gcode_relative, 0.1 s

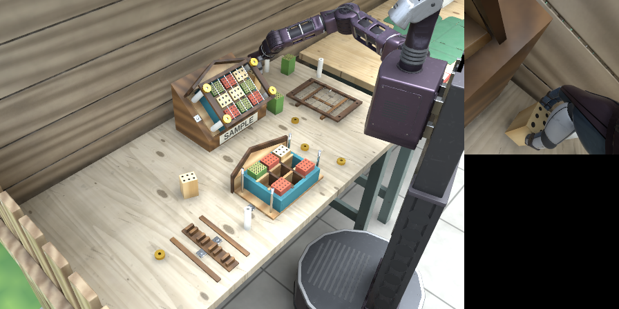R 642 -236 87, 0 0 -100, 95 -31 0, 45, tips 13 8 105, 20 66 105, 5 66 105, -8 34 54, -18 33 49. Base. Camera -62 1165 1076, 37 -64 -67, -87 -50 0

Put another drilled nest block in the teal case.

G91 G1 X0.3 Y0.0 Z23.1 A-0.2 B-0.2 C2.7 S29.0
M100 (index) 0.0 -2.0 -0.3
M100 (middle) 0.1 -1.7 -0.8
